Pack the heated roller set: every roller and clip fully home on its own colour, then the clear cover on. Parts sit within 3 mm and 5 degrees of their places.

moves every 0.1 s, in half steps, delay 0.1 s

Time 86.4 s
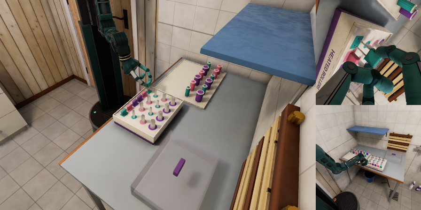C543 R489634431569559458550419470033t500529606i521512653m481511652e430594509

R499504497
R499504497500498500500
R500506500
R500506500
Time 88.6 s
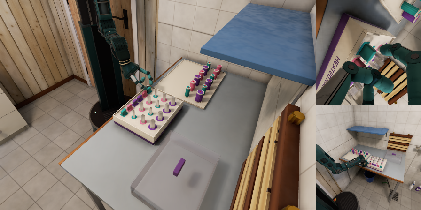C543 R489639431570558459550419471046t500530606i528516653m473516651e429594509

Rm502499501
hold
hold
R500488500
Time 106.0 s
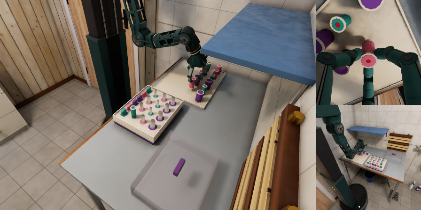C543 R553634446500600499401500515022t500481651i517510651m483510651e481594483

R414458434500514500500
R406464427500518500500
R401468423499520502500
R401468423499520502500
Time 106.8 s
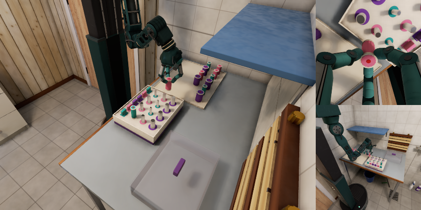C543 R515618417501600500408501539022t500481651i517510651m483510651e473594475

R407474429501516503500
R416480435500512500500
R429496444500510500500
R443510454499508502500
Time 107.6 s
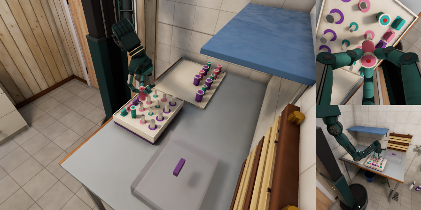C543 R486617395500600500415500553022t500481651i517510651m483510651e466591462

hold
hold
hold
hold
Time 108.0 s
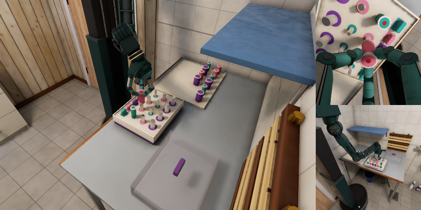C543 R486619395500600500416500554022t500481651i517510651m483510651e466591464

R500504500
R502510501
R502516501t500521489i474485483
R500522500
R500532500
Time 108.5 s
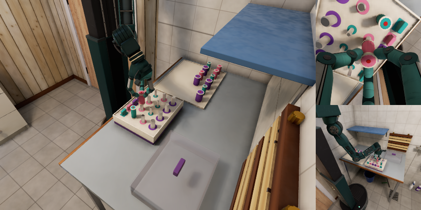C543 R486621395500600499416500554022t500481651i517510651m483510651e466592464

R500538500
R499536502
R499528502499500502500
R500520500
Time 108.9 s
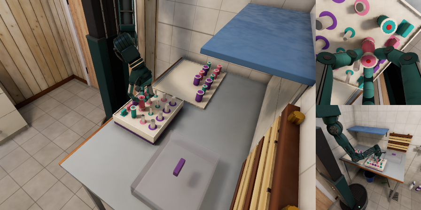C543 R486629395500600500416500554022t500481651i517510651m483510651e465592467

R502514501
hold
hold
R500500500t500516492i479488488m521488488
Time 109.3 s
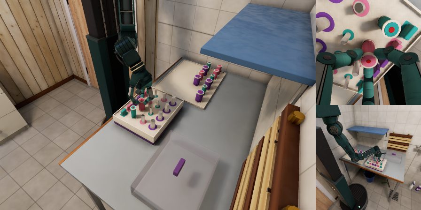C543 R486631395499600499416500554022t500481651i517510651m483510651e466593468

Rt500506498i493496497m507496497
Rt500499500i501500500m499500500
Rt500499500
Rt500498500i501501500m499501500
R500498500t500498500i501501500m499501500
R500484500t500494500i505503500m495503500
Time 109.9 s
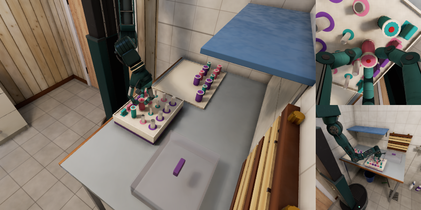C543 R486631395499600499416500554028t500478652i519511651m481511651e466593468

R502466501t500492500i507504500m493504500
R510452508i506504501m494504501
R520450521500496500500t500496501
R539460539500492500500i502501501m498501501
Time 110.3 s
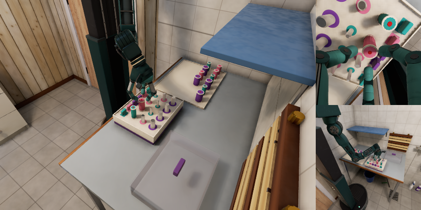C543 R487624396499600499415500553043t500470652i525515652m474515652e466592467

R560476556500490500500
R577492573502484501500
R589502584503478499500
R596508589501474498500
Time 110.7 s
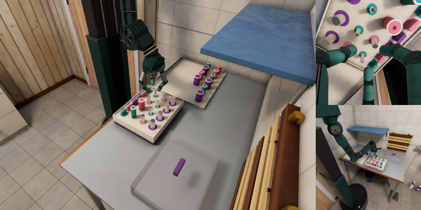C543 R500620409499600499411499545045t500469653i526515652m473515652e469594471

R596508589501472498500
R595510591501468498500
R594510590503466499500
R594510588503466499500
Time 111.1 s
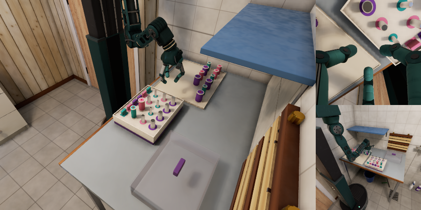C543 R523622430499600499402499521045t500469653i526515652m473515652e473596481

R596510589501466498500
R596510589501464498500
R596510589501466498500
R596508589503468499500
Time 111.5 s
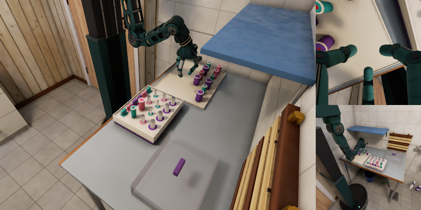C543 R541624447499600499400499499045t500469653i526515652m473515652e476595483

R596508589503470499500
R593510586501474498500
R589514580501478498500
R577522571501482498500
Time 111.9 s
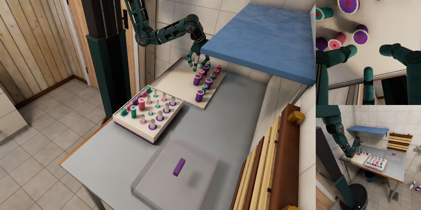C543 R563626467499600499403499477045t500469653i526515652m473515652e488593485

R564530557501488498500
R543538538501492498500
R524540520
R512532509
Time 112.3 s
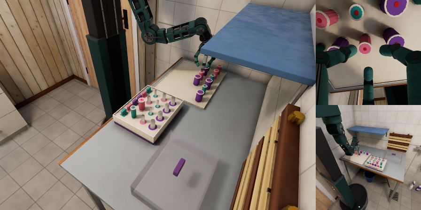C543 R572633476499600499404499471045t500469653i526515652m473515652e493591487

R504520501
R500510500
hold
hold
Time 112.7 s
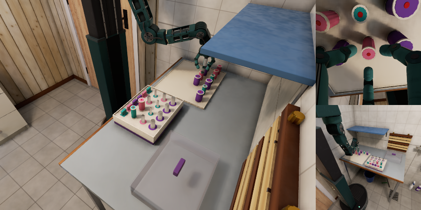C543 R573637477500600500404500471045t500469653i526515652m473515652e493591487

hold
R501514498t500506500i495497500m505497500
R501528498t500512500i490494500m510494500
R498528499t500503499i497498499m503498499
R500518500t500511496i486492494m514492494
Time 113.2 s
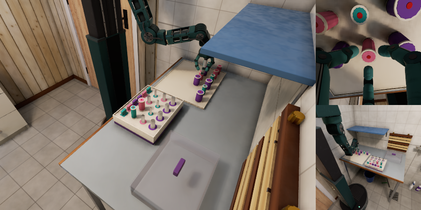C543 R573640477500600500404500471031t500477653i521512653m479512653e493592487

R500508500t500504500i497498500m503498500
R500502500500498500500t500500501i503501501m497501501
Rt500506497i491495496m509495496
Rt500516492i478487487m522488487
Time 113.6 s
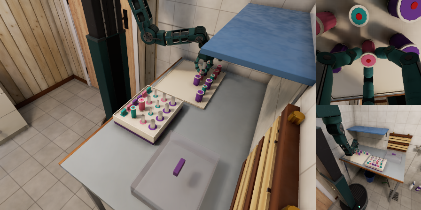C543 R573642477500600500405500470027t500479653i519511652m481511652e493592487

Rt500521488i473484482m527485482
R500498500t500521488i473485482m526485482
R500488500
R500474500
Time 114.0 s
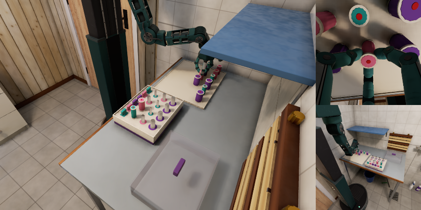C543 R573642477500600500405500470022t500481651i517510651m483510650e493592487

R498454499
R497440497500502500500
R487436489500506500500
R475438477500508500500
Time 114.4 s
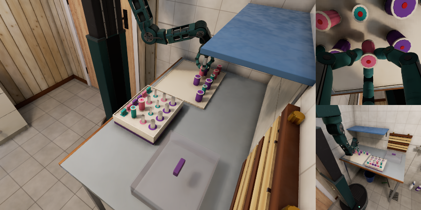C543 R573631476500600500404500471022t500481651i517510651m483510650e494591487

R458446464502510501500
R444452450502514501500
R427462435499520502500
R414470423499526502500
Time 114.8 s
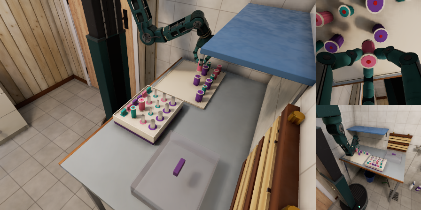C543 R563620468501600500402501480022t500481650i517510651m483510650e489593484

R405478418499532502500
R402484415499534502500
R402488415499536502500
R402488415499538502500
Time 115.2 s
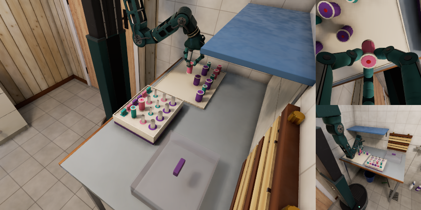C543 R543616450501600500400501502022t500481650i517510651m483510650e479595482

R403488413499538502500
R401490412499538502500
R401490412499536502500
R403488413499534502500
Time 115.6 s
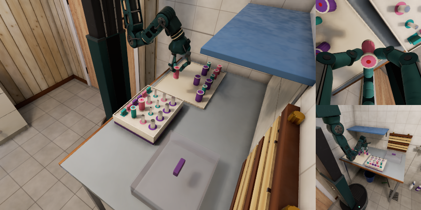C543 R522613432501600500405500530022t500481650i517510651m483510650e473595479

R407490414499530502500
R411494420499524502500
R422504431499518502500
R435516442499514502500
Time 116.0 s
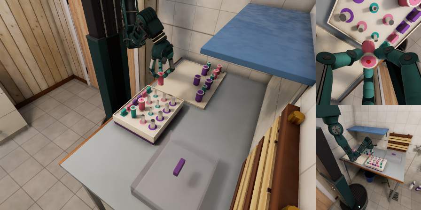C543 R505611417501600501412500547022t500481651i517510651m483510650e471594474

R454528458497510501500
R472534474497506501500
R487532489
R497522497
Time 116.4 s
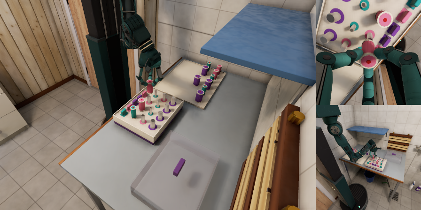C543 R494617408500600500416500554022t500481651i517510651m483510650e468594473

hold
hold
hold
R502506501
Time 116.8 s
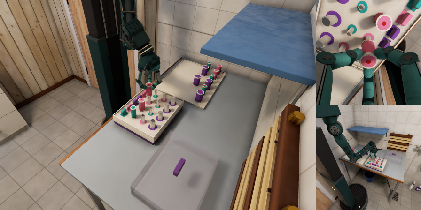C543 R494619408500600500416500554022t500481650i517510651m483510650e467594473

R502514501499500502500
R501520503
R501524503
R500530500
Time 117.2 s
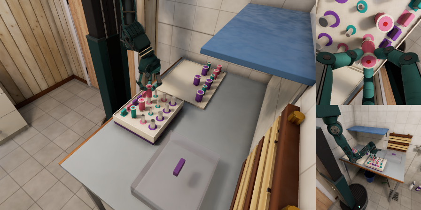C543 R494623408499600500416499554022t500481650i517510651m483510650e467595475

R500536500
R500536500
R500530500
R500520500
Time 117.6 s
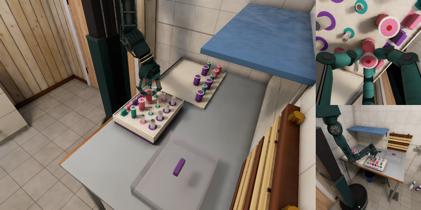C543 R494630408499600500416499554022t500481650i517510651m483510650e467595478

R500512500
R500506500
hold
hold
Rt500511494i486492492m514492493
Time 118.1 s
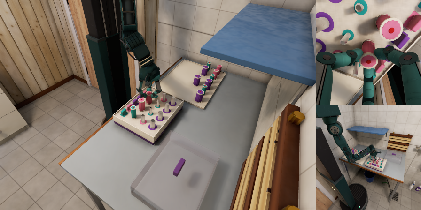C543 R494632408499600499416500554022t500481650i517510651m483510650e466596478

R502500501t500500501i499500500m501500500
Rt500499500i501500500m499500500
Rt500499500i501501500m499501500
Rt500498499m499501499
R500498500t500498500i502501500m498501500
R499482502t500497500i502501500m497501500
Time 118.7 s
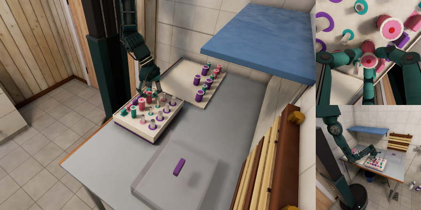C543 R494632408499600500416499554028t500478651i520511651m481511651e467596478

R502464501t500498500m498501500
R513452505i502501500
R528452511500498500500t500498501i503501501m498501501
R556464522500494500500t500497502m497502502
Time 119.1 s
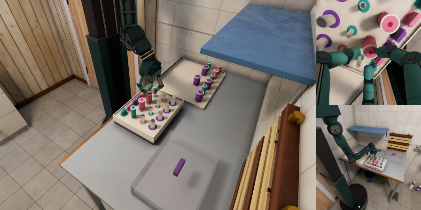C543 R497623409499600499415500553033t500476651i522513652m479512651e468595476

R581480534500492500500i502501501
R605494545502488501500t500498501m498501501
R620506551503484499500i501501500
R625512553501482498500t500499500
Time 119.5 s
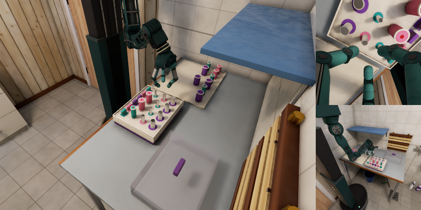C543 R514621416499600500412499547038t500473653i523514652m476514652e472595476

R625514553501480498500
R625514553501480498500
R624512551501480498500
R622514550501482498500
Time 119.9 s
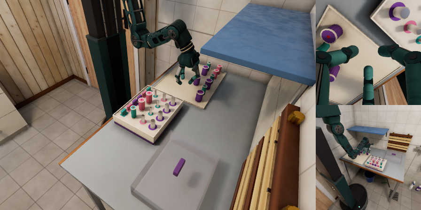C543 R540624427499600500406499534039t500472653i524514652m476514652e481593476

R617516548499484497500
R600524541499488497500
R581532534501492498500
R555540524501494498500
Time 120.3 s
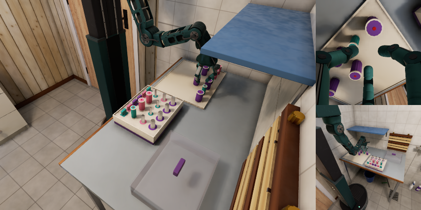C543 R565629438499600500403499524039t500472653i524514652m476514652e495589475

R534542513
R515534506
R504522500
R498512499
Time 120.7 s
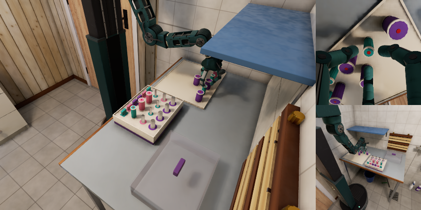C543 R570635439499600500403499522039t500472653i524514652m476514652e497588476

hold
hold
hold
R501514498t500506500i496497500m505497500
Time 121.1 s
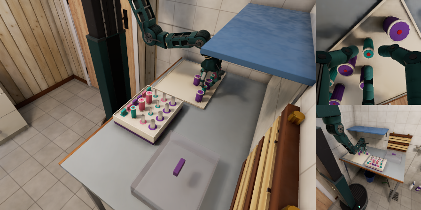C543 R570636439500600500403500522039t500472653i524514652m476514652e496588476

R501526498t500512500i491495500m510494500
R500526500t500511500i490494500m510494500
R500518500t500504498i495497498m505497498
R500510500t500511494i486492492m514492492
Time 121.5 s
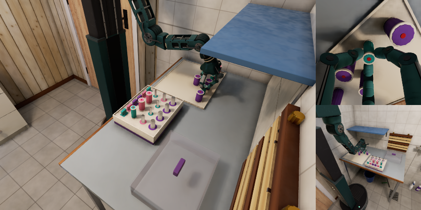C543 R570641439500600500403500522020t500482653i517510653m484509653e496588476

Rt500518491i478488487m522487486
Rt500521489i475486484m526485483
Rt500523487i473484481m528484480
Rt500522488i474485482m527484481
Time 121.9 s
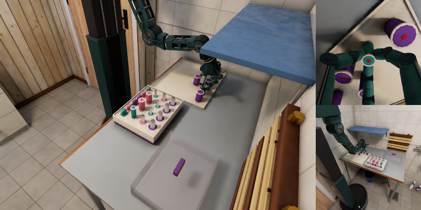C543 R570642439500600500403500522016t500484651i515508651m486508651e496588476

R500498500t500521488i475485483m526485482
R500488500t500520489
R498476499i476486484m525485483
R486460497
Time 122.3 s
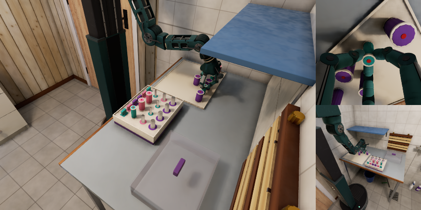C543 R570640439500600500403500522016t500484651i515508651m486508651e496588476

R471450491
R448446486500502500500
R424448479500506500500t500519490i477486485m524486484
R403454473502508501500
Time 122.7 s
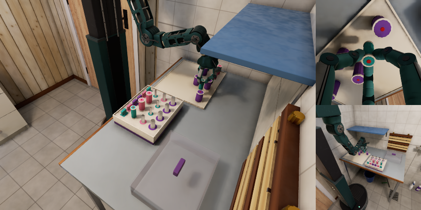C543 R562630437500600499403500523016t500484651i515508651m486508651e493590476

R390460468502508501500
R382462467500510500500
R382464467499510502500
R384466467501510503500i477487486
